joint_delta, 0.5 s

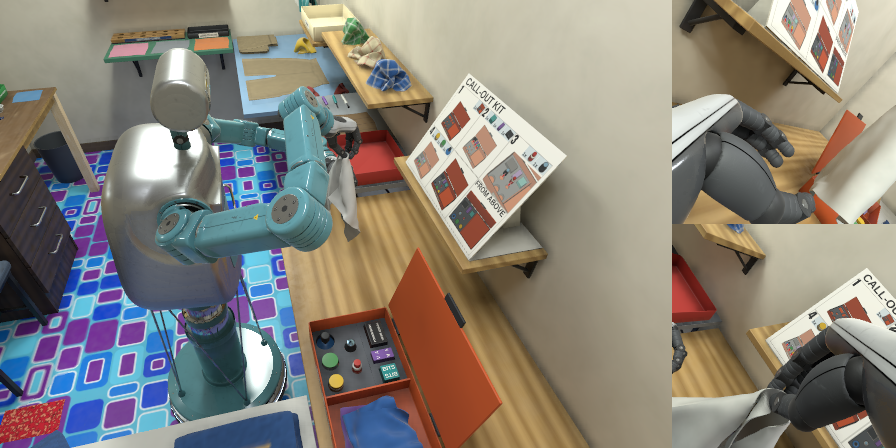R joints 126 35 -80 113 82 -80 60, 465 -57 431, 16 7 -99, 90 40 17, 0, tips 13 45 122, 20 56 125, 4 56 124. L joints 48 49 -52 93 144 -42 -2, 486 102 214, -38 -91 -13, -92 39 -2, 40, tips 15 -20 124, 21 -74 125, 4 -74 125. Torso joints 296. Base. Camera 234 -949 1012, 17 73 -66, 97 -23 0

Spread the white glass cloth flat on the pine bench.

R512495512484521493482501t505519490i499483493m501492496 L478483527498486499520501t500500500i500501500m500500500 B500500500
